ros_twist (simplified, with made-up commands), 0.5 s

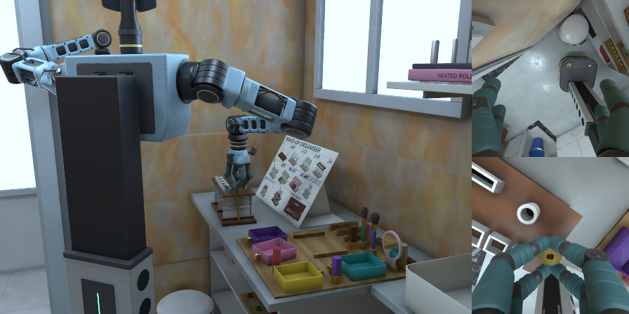R 389 -188 149, 0 0 -100, -39 -92 0, 0, tips 19 -6 130, 19 4 130, -19 6 130, -19 -5 130. L 353 335 451, 0 0 -100, 0 -100 0, 112, tips 19 66 131, 19 -66 131, -19 -66 131, -19 66 131. Base. Camera -952 -696 568, 91 35 -21, 36 -93 -1

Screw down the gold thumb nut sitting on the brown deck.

right_twist: {linear: {x: 0.000, y: 0.000, z: 0.000}, angular: {x: 0.00, y: 0.01, z: -2.01}}
right_gripper: {position: 0.000}
right_thumb: {thumb_x: 0.000, thumb_y: 0.000, thumb_z: 0.000}
right_index: {index_x: 0.000, index_y: 0.000, index_z: 0.000}
right_middle: {middle_x: 0.000, middle_y: 0.000, middle_z: 0.000}
right_ring: {ring_x: 0.000, ring_y: 0.000, ring_z: 0.000}
left_twist: {linear: {x: 0.000, y: 0.000, z: 0.000}, angular: {x: 0.00, y: 0.00, z: 0.00}}
left_gripper: {position: 0.112}
left_thumb: {thumb_x: 0.000, thumb_y: 0.000, thumb_z: 0.000}
left_index: {index_x: 0.000, index_y: 0.000, index_z: 0.000}
left_middle: {middle_x: 0.000, middle_y: 0.000, middle_z: 0.000}
left_ring: {ring_x: 0.000, ring_y: 0.000, ring_z: 0.000}
cmd_vel: {linear: {x: 0.000, y: 0.000}, angular: {z: 0.000}}
